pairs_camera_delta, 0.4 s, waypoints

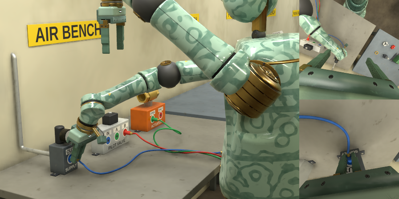R -253 201 1507, -33 86 40, -49 21 -85, 14. L -109 -157 1320, 1 98 21, -28 21 -94, 110. Base. Camera 1434, -1 -98 -22

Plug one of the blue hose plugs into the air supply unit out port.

R: position x=+1 y=+1 z=+1 rotation rx=+0.0 ry=-0.1 rz=+0.4 grip=+18 | L: position x=+0 y=+0 z=+0
